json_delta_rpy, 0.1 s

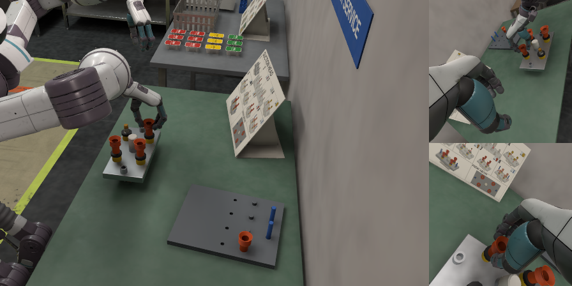R 564 254 150, 1 0 -100, 100 8 1, 28, tips 22 32 153, 34 79 154, 9 81 154. L 452 578 303, 0 0 -100, -71 71 0, 50, tips 21 -23 153, 30 -93 155, 6 -94 154. Base. Camera 888 -952 981, -6 81 -59, 99 12 6

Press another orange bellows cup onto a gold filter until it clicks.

{"right": {"position": {"x": 0.1, "y": 0.1, "z": 4.6}, "grip": 0.25, "thumb": {"thumb_x": -0.1, "thumb_y": -2.8, "thumb_z": 0.1}, "index": {"index_x": 0.1, "index_y": 3.2, "index_z": 0.1}, "middle": {"middle_x": 0.0, "middle_y": 3.2, "middle_z": 0.2}}, "left": {"grip": 0.41}}
